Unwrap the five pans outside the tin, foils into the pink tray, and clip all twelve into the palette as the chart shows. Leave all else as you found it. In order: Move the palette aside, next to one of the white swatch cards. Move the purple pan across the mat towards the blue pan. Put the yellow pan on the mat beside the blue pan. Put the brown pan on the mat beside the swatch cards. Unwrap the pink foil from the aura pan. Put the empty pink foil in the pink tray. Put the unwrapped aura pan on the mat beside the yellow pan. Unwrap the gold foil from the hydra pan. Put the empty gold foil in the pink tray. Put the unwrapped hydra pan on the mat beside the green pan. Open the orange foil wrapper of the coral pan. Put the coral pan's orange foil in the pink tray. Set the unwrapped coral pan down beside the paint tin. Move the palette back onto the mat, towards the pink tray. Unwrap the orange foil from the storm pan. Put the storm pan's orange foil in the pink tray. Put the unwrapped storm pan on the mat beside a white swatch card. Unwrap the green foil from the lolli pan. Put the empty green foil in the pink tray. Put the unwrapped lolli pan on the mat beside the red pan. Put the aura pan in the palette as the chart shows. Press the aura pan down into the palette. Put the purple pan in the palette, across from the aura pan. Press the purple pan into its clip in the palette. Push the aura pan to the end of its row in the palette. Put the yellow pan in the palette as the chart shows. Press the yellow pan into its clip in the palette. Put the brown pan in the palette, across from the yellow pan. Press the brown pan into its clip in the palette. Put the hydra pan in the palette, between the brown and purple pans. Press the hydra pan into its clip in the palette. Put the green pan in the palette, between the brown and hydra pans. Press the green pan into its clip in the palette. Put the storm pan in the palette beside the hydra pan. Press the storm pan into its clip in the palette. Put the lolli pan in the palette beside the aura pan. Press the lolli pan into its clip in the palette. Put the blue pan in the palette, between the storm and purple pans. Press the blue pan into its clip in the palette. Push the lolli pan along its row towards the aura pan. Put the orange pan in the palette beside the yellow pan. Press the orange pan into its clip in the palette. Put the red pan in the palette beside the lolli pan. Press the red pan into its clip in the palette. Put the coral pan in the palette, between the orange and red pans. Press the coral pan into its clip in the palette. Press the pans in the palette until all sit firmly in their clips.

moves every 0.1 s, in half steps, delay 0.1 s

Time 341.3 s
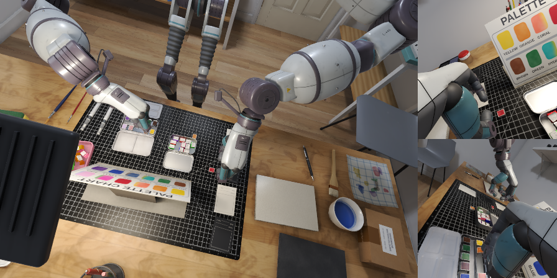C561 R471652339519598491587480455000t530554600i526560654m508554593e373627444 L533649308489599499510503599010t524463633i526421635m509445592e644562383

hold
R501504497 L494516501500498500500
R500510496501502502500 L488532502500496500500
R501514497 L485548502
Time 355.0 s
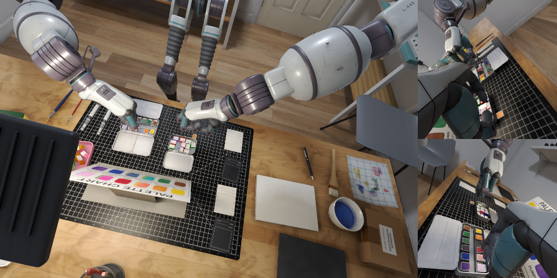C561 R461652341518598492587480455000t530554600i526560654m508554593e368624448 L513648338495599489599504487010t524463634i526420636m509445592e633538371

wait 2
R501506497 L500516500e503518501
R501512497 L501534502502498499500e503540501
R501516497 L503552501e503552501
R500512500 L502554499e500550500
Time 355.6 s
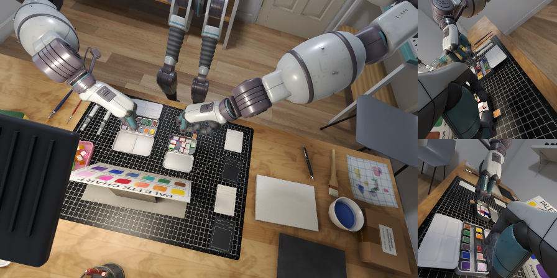C561 R461654340518598492587480455000t530554600i526560654m508554593e368624448 L513653338495599490599503488010t524463634i526420636m509445592e633542371

R501510502 L499546498e496538497
R500508504 L499532498
R500510504
R499514503 L500506500
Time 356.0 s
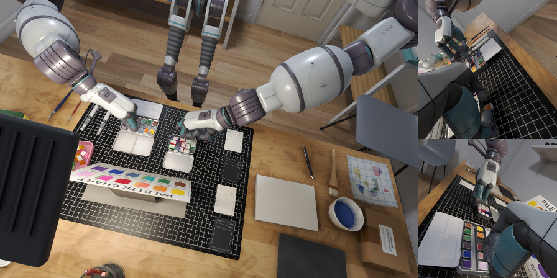C561 R462655341518598491587480455000t530554600i526560654m508554593e369625448 L513661338495599490599504487010t524463634i526420636m509445592e633550370

R501514502
R501508502
hold
hold
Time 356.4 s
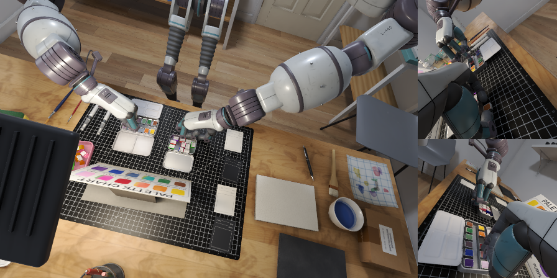C561 R462656341518598491587480455000t530554600i526560654m508554593e369625449 L513662338495599490599504488010t524463634i526420636m509445592e633551370

L499500498
hold
hold
hold
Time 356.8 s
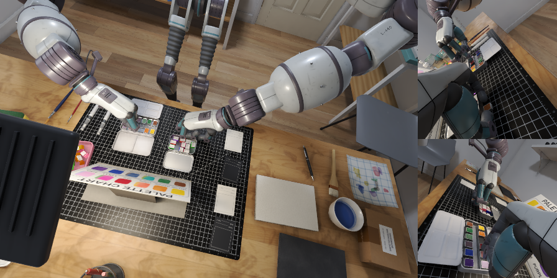C561 R462656341518598491587480455000t530554600i526560654m508554593e369625449 L513661338495599490599504488010t524463634i526420636m509445592e633551370

hold
Lt500497500i500504500
Lt500495500i500505500
Ri500502501 Li500505500
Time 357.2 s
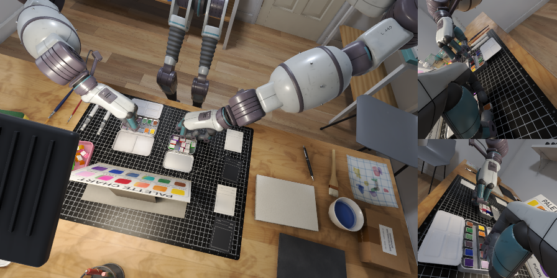C561 R462656341519598491587480455000t530554600i526560654m508554593e369625449 L513661338495599489599504488007t524462634i526422636m509445592e633551370

Lt500497500i501506500
Ri500501500 Lt500498500i501506500
Lt500497500i501506500
Lt500501499i500501499
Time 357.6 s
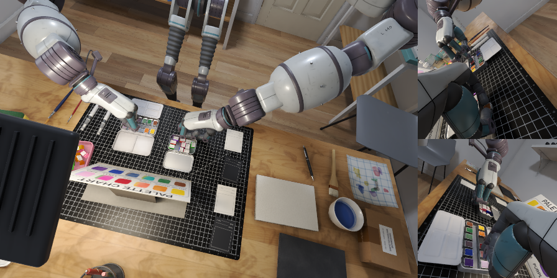C561 R462656341519598492587480455000t530554600i526560654m508554593e369625449 L512661338495599489599504488001t524458634i527429636m509445592e633551370

Ri499502500 Lt500499498i500502498m500500499
Lt501498498i501503497m500501496
hold
R500498500 L500490500t501495499i501504499m500500496
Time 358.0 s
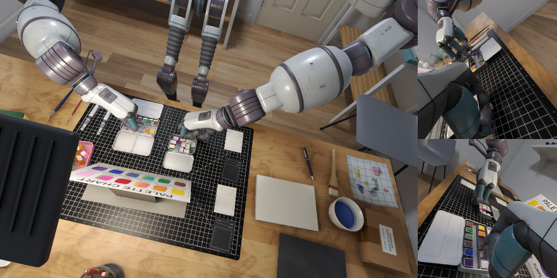C561 R462656341519598492587480455000t530554600i526560654m508554593e369625449 L513661338495599489599504488000t524459633i527430635m509446590e633550370

R499480498 L500474500496500500500i500504499m500500496
R486466499498498501500i499503501 L489460501491500500500m500500496
R457462501498496501500i500501501 L471456505485500502500m500500496
R434474504500496500500i500499500 L449466507482500501500e487500489
